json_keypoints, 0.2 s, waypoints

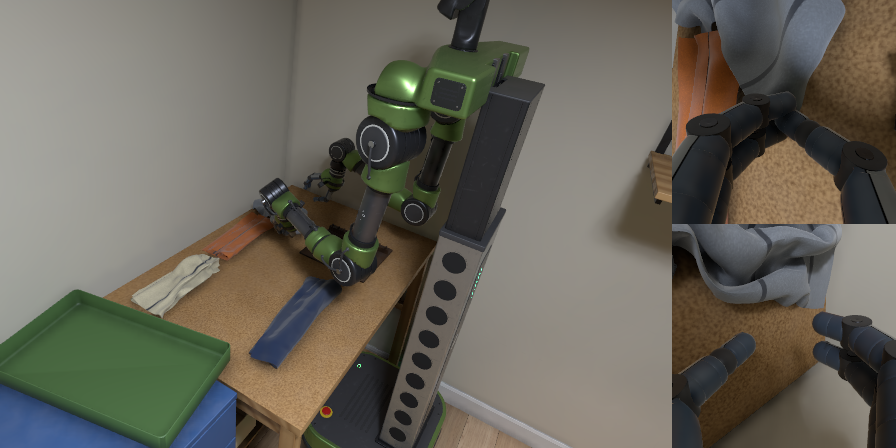R 524 -226 112, 69 0 -73, 73 0 69, 40, tips 0 -29 146, 12 28 146, -12 28 146. L 485 16 71, 43 -48 -76, -88 -5 -47, 0, tips 0 2 144, 12 0 145, -12 -2 146. Base. Camera -251 1121 939, 37 -77 -52, -86 -50 13
{"right": {"points": [441.3, -226.0, 199.1, 501.8, -226.1, 91.1, 545.5, -226.0, 132.4], "thumb": [0.0, -29.2, 145.6], "index": [11.5, 28.0, 146.2], "middle": [-11.5, 28.0, 146.3]}, "left": {"points": [433.0, 73.6, 162.9, 476.0, 15.1, 66.8, 493.6, 16.1, 76.1], "thumb": [0.0, 2.4, 144.3], "index": [11.5, -0.4, 145.3], "middle": [-11.5, -2.4, 146.5]}, "base": [0.0, 0.0, 0.000]}

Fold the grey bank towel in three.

{"right": {"points": [439.9, -224.7, 197.5, 500.2, -224.5, 89.5, 543.9, -224.5, 130.7], "thumb": [0.0, -29.3, 145.6], "index": [11.5, 28.2, 146.4], "middle": [-11.5, 28.1, 146.4]}, "left": {"points": [431.5, 76.1, 162.4, 475.3, 18.2, 66.3, 492.9, 19.3, 75.7], "thumb": [0.0, -18.2, 131.6], "index": [11.5, 15.7, 136.5], "middle": [-11.5, 15.7, 136.5]}}
